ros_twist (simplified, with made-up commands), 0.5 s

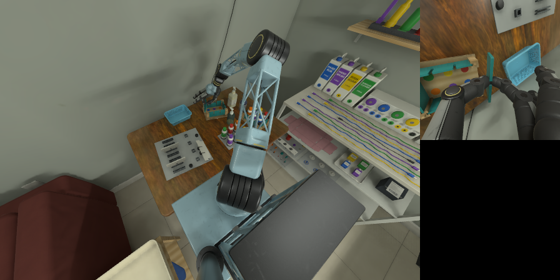R 759 -317 180, 19 38 -91, 43 80 42, 0, tips 0 -11 174, 30 99 175, 0 10 177, -30 99 175. Camera 0 162 948, 47 -32 -82, -56 -83 0

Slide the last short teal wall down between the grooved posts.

twist: {linear: {x: 0.057, y: -0.063, z: -0.046}, angular: {x: 0.05, y: -0.02, z: 0.20}}
gripper: {position: 0.000}
thumb: {thumb_x: 0.000, thumb_y: 0.000, thumb_z: 0.000}
index: {index_x: 0.000, index_y: 0.000, index_z: 0.000}
middle: {middle_x: 0.000, middle_y: 0.000, middle_z: 0.000}
ring: {ring_x: 0.000, ring_y: 0.000, ring_z: 0.000}
